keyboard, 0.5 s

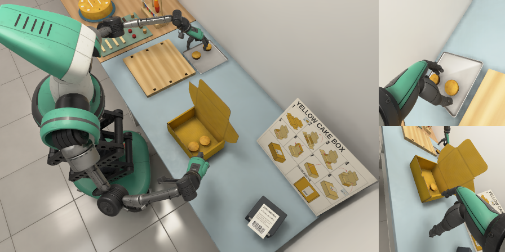R 25 1055 373, 17 98 11, 20 -14 97, 96, tips 15 -12 123, 23 104 125, 6 106 125, -10 40 66, -21 39 60. L 35 1127 1133, -1 100 0, -100 -1 -4, 77, tips 15 -1 125, 24 -92 126, 6 -93 125, -9 -40 66, -21 -39 59. Base. Camera 1965, 0 88 48, 100 1 0

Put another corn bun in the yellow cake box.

L> f5 w1 q16
